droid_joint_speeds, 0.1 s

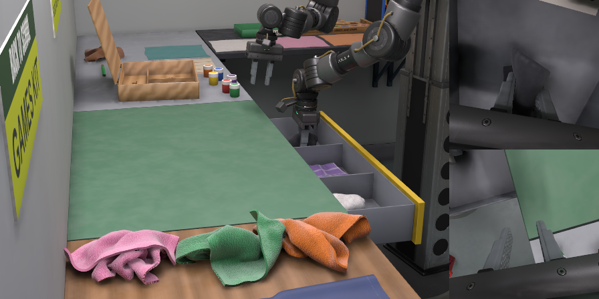R joints 0 18 -36 112 56 -100 -95, 377 -242 882, 14 -3 -99, 97 -21 14, 36. L joints 20 -7 -69 53 -30 -60 83, 318 -62 710, 4 -4 -100, -21 -98 3, 24. Torso joints 932. Base. Camera 1299 1720 1437, -35 -87 -34, -92 38 -1

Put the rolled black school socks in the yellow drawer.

[0.00, 0.00, -0.01, 0.00, 0.00, 0.00, 0.01, 0.67, 0.08, 0.01, -0.12, -0.14, -0.08, 0.37, 0.16, 0.79, -0.001, 0.000, 0.000, 0.00]
